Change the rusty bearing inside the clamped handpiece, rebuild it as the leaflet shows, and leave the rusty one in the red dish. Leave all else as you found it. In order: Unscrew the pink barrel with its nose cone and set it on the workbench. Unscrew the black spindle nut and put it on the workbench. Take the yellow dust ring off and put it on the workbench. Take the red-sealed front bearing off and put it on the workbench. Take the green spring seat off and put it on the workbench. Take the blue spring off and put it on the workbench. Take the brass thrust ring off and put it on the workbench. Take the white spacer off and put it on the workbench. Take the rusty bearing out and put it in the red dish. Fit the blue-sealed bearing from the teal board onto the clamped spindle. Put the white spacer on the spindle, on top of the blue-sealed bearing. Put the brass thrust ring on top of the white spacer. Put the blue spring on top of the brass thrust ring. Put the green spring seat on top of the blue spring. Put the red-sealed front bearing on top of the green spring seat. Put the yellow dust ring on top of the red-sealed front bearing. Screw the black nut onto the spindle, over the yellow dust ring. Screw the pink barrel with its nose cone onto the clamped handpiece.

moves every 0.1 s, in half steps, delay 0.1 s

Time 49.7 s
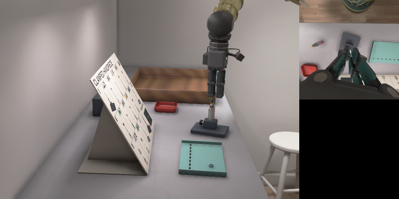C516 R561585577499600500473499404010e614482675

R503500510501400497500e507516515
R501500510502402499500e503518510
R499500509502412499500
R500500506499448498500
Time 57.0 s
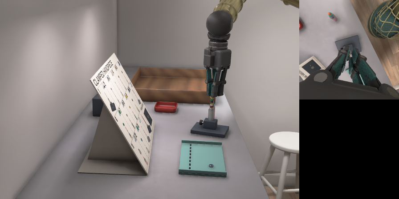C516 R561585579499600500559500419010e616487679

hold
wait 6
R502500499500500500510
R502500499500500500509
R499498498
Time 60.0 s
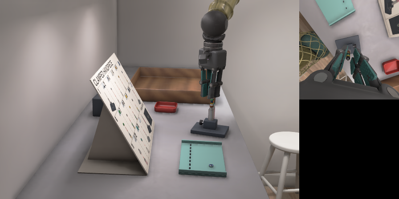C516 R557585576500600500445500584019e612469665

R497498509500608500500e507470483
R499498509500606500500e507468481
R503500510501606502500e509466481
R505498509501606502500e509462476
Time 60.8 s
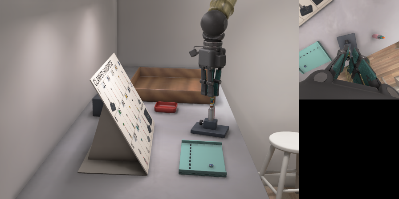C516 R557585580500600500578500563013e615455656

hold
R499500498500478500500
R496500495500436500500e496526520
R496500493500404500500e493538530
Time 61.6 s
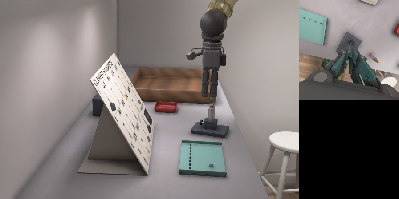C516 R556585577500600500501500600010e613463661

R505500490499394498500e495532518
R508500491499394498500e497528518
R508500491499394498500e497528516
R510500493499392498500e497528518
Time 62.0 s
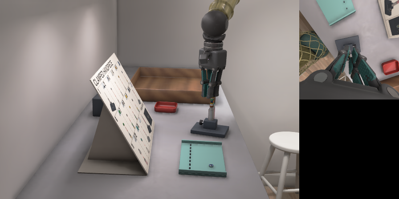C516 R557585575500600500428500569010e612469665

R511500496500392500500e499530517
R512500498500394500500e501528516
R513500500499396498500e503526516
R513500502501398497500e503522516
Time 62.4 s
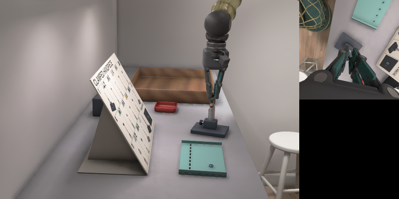C516 R559585575499600500400499495010e612475669

R512500505501398497500e505522517
R511500507501398497500e505522517
R511500507501398497500e505522515
R509500510501398497500e507520517
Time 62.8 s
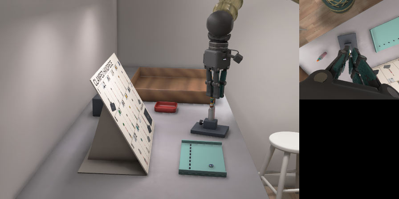C516 R561585575499600500433499426010e613480673

R507500510501400497500e507522517
R506500511501402497500
R504500511501402497500
R501500510501402497500e506516511
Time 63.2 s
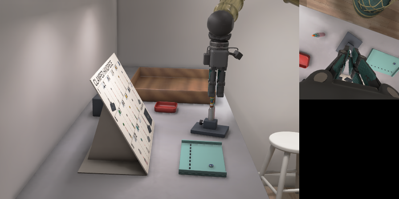C516 R562585577499600500493500400010e615485676

R499500511501404497500e503518510
R501500508499430498500
R501500504500468500500
hold
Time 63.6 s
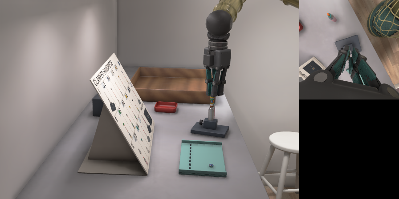C516 R561585579500600499558500419010e616488679

hold
R502500499500500500500
hold
hold
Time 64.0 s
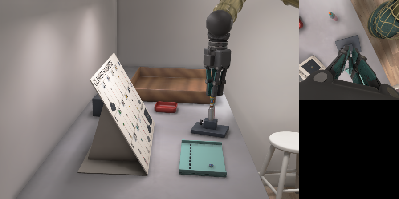C516 R561585579499600499560500420010e616488679

hold
R502498499500502500510
R502498499500502500509
hold
R500500500
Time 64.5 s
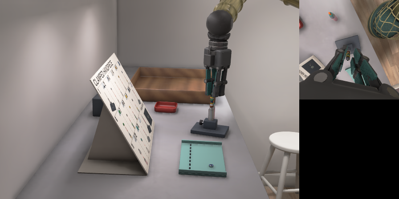C516 R561585579499600499560500420019e617488679

R499500498502504499500
R503500495502536499500
R504500492500574500500e495488491
R503500491500592500500
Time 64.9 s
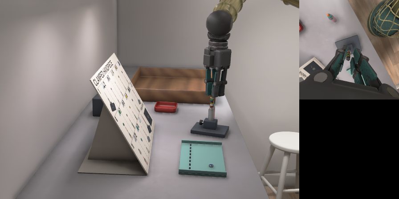C516 R561585579500600500550500413019e616487678

R503500491500596500500e494486489
R501500489500600500500e494486487
R498500488500600500500e491482486
R496498489501600502500e491480484
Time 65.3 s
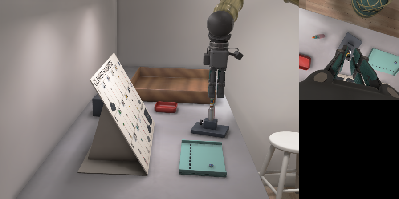C516 R562585577500600500479500402019e615483676

R495498491501600502500e493480483
R493498492500602500500e495478485
R492498494500602500500e495478483
R492500494501604502500e495478483
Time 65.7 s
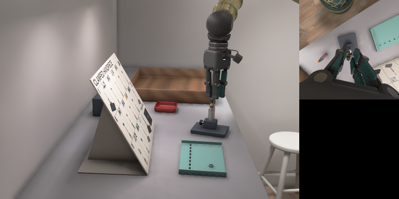C516 R561585575500600500423500436019e613479672

R491500497501606502500e495478483
R489498499500606500500e497478484
R490498501500604500500e497480484
R490500503500604500500e500476485
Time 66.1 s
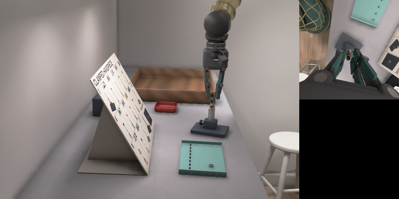C516 R558585575500600500402500521019e612474668

R491500505501606502500e501474485
R494498506501606502500e504474486
R496498508500604500500e506474486
R497498509500604500500e506472486
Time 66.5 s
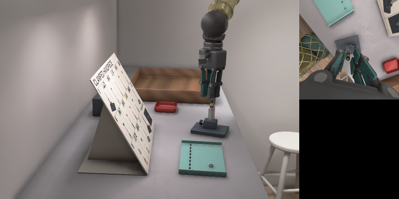C516 R556585576500600500447500585019e612469665

R499498511501606502500e507470483
R501498510501606502500e509466481
R503500510500606500500e508466479
R504498507500604500500e507462475
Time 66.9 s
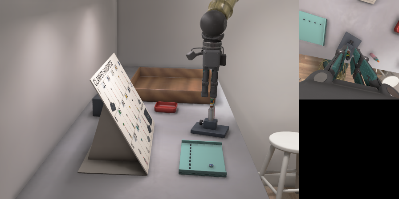C516 R556585578500600500525500597019e614462661

R507500508500604500500e508460472
R508498506501606502500e508456466
R511498503501606502500e508454460
R513498500500606500500e508450451
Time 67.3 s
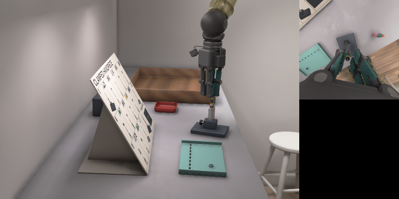C516 R557585580500600500587500549019e615453655

R510500499500598500487e505452448
R504498501500560500500e502470468
R502498499500520500500
hold
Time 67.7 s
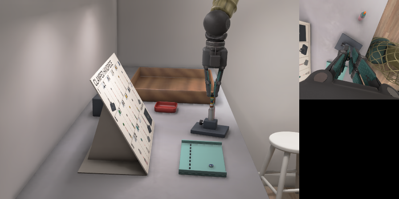C516 R559585580500600500599500485011e617444646

hold
hold
hold
hold
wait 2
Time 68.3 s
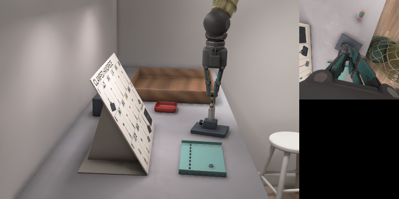C516 R559585580500600500599500484010e616444645

R496498499500454500500e499526530
R491496499500406500500e498548553
R491496497499390498500e495554556
R492496494499392498500e494552548
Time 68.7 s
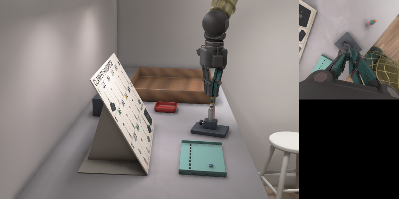C516 R558585580500600500596500529010e616449651

R493496492500394500500e494548540
R495496491500394500500e494542533
R497496490499394498500e494538527
R499496490499396498500e493538525
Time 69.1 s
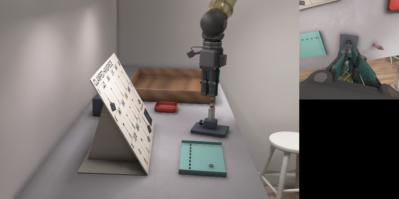C516 R556585579500600500544500590010e614459659

R501496489499396498500e495534523
R503496489499396498500e493530519
R505496488499396498500e495530518
R507496489499396498500e497526516
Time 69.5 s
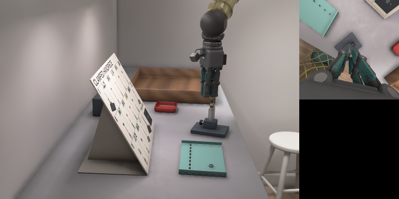C516 R556585577500600500467500594010e613467664

R510496491499396498500e499526515
R510496493499396498500e499524517
R513496494499396498500e501524516
R514496498502396499500e503522516
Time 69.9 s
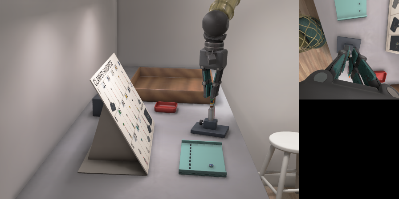C516 R558585575500600500409500542010e612473667

R513496500502394499500e503522516
R513496500501394497500e503520516
R511496503501398497500e505520517
R512496505499400498500e507520517
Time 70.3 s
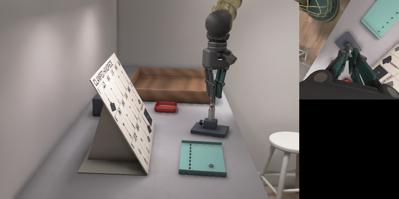C516 R560585575499600500407499464010e612478671

R511496507499400498500e509518516
R509496508502400499500e510516518
R507496508502400499500e507520517
R505498509501400497500e507518517
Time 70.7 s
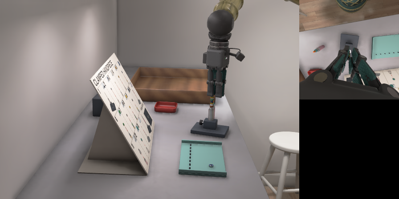C516 R562584576499600500458500409010e614482675

R504500511499400498500e509518514
R501500510499402498500e509518514
R499500511502402499500e506516513
R499500509502424499500e502512508
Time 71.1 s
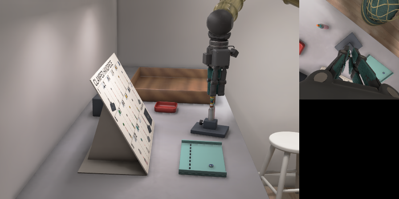C516 R562584578500600500531500405010e616486678

R501500504500464500500
R503500501500490500500
hold
R502498499
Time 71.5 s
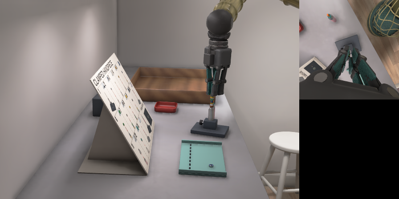C516 R561584579499600499555500417010e617488679

R502496499
R502490499
R502482499
R502474499
R494472506502514499500
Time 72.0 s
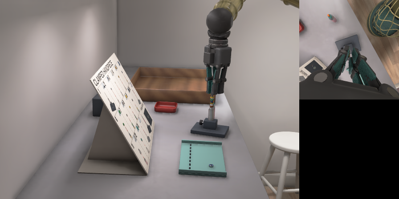C516 R561583579500600500555500417010e617487679

R480474517500534500500
R471482520500560500500e508496504
R469492520500588500500e501494497
R471498515502602499500e498488492
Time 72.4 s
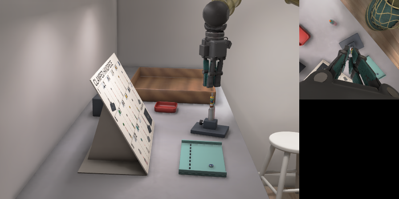C516 R558577582500600500532500405010e619486680

R472498511503606501500e494484487
R473498508501608502500e496482489
R471500509501608502500e494482487
R470502512501606502500e493482485
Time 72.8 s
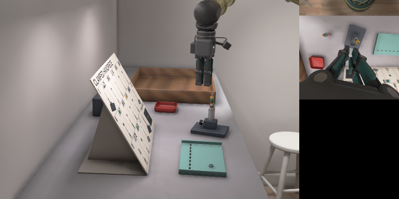C516 R551577585500600500454500411010e618483678

R468506512501606502500e491482484
R470508512501606502500e491482484
R471510513501608502500e491482484
R471514513501608502500e490484482
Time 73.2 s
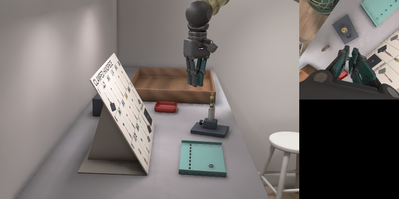C516 R544579588500600500404500472010e616479675

R470516518501606502500e490484482
R472520517501606502500e490484482
R474522519500608500500e488484481
R479526519500608500500e488486483
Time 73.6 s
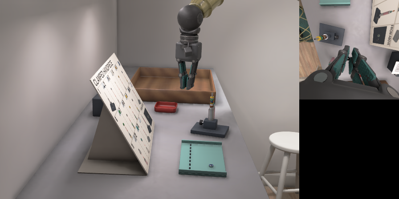C516 R538582592500600500414500551010e614475671

R481528521501606502500e488486481
R483540520501598502500e485490480
R483552520501586502500e479498479
R485568517501560502500e473510481
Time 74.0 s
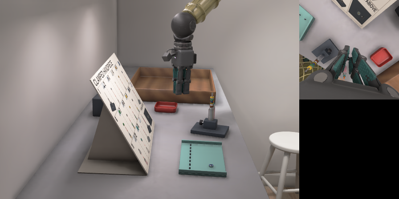C516 R533590597500600500477500597010e611473666

R487584512501528502500e465528484
R492588509e464536486
R495576504e469532487
R498558501e475526489
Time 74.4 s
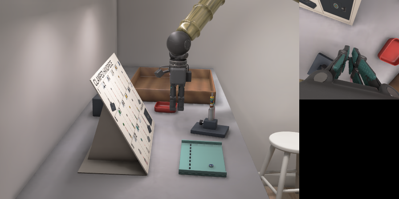C516 R530607600500600500505500600010e603478662

R501540497
R501522497
R502510499
R502504499
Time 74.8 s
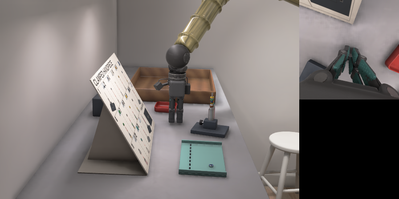C516 R530617600500600500505500600010e599482660

hold
hold
hold
R499498498500500500512
hold
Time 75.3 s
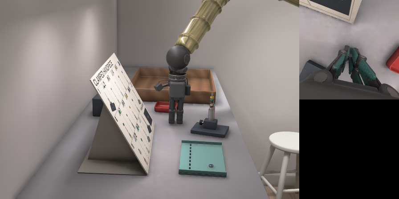C516 R530618600500600500504500600010e599482660

hold
R502500499
R502488499
R502466499
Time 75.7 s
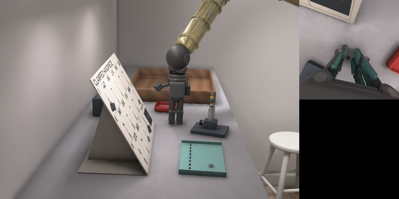C516 R530618600500600500504500600022e599482660

R501442497e523478514
R503422497e531474518
R506412494e536466516
R511408488e537464511
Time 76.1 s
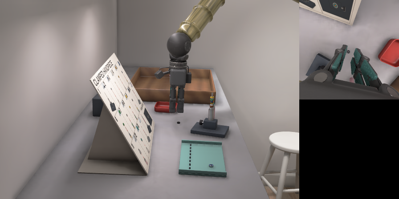C516 R530604600499600500505500600022e604477663

R517410482e537462509
R524412476e533462506
R535424466
R549440455
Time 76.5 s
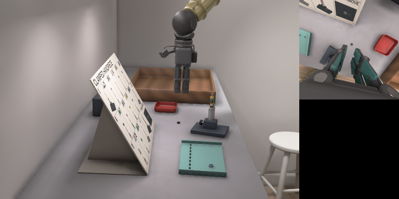C516 R535584595499600500504500600022e612469665

R557460448e518470492
R560480443e508476487
R556494446499500498500e501480483
R549502455e497484484
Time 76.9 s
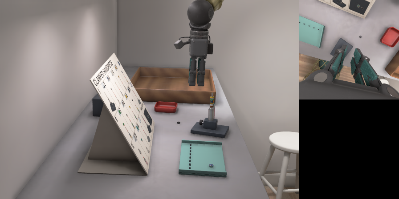C516 R547577584499600500504500600022e617462664

R535506466e494488487
R522508478e493494490
R513508488e496500495
R505506494
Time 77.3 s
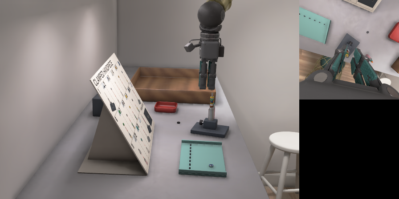C516 R554578578500600500504500600022e616458660

R501504497
hold
hold
hold
R500516500
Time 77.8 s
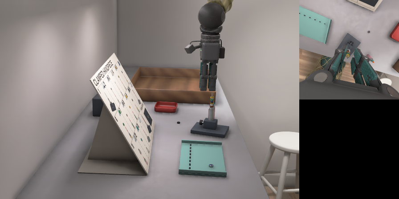C516 R554579578500600500504500600022e615459660

R500532500
R500534500
R500524500e489508497
R502514499e492508501
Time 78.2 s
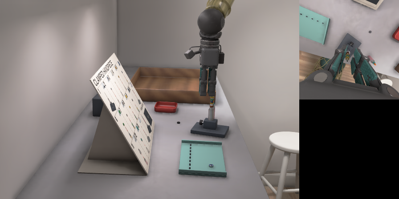C516 R554585578500600500504500600022e613460659

R502506499e496506501
hold
hold
R501498497500500500490
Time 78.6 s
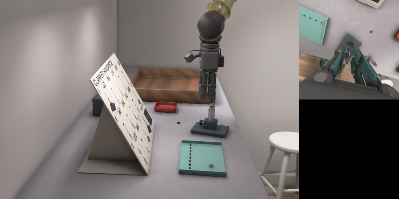C516 R554587578500600500504500600022e612461659

hold
R500500500
R500500500
R500500500500500500496
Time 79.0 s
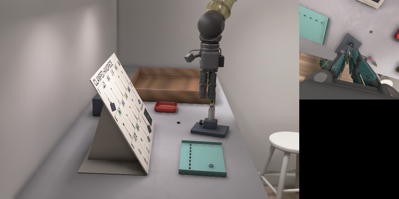C516 R554587578500600500504500600012e612461659

hold
hold
hold
R502490499500500500497
R502478499
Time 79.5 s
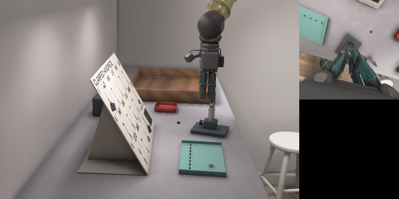C516 R554587578500600500504500600011e612461659

R502468499
R496464499
R475466506e506498505
R447474513e494508502
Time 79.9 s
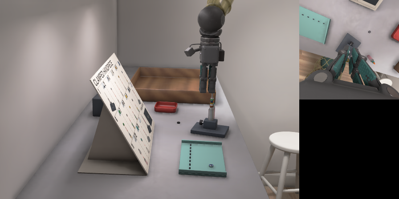C516 R554581578500600500504500600011e615459659

R423492520e479516492
R410508522e465522484
R418534518e455528478
R431560515e450534476
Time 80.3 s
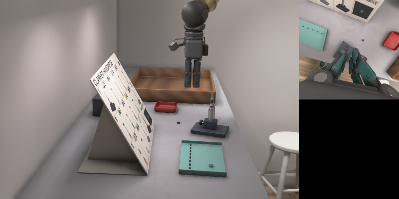C516 R539578582500600500504500600011e610462658

R449582512e449542478
R467594508e452546482
R481598506e456542480
R490594503e460542481
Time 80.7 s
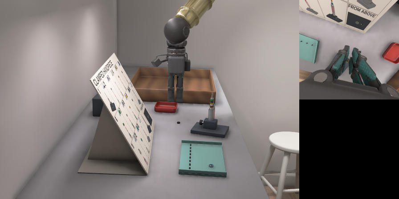C516 R527595585501600500505500600011e599471653

R496582499e467536483
R499568498e474530485
R502548499e482520491
R502530499e490512495
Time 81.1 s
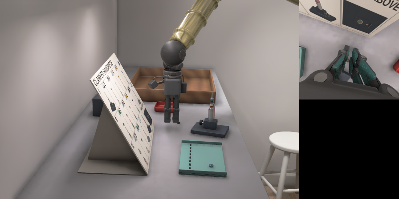C516 R525613585501600500504500600011e592479649

R500516500e495506497
R502508499e497504499
Re500500500
hold
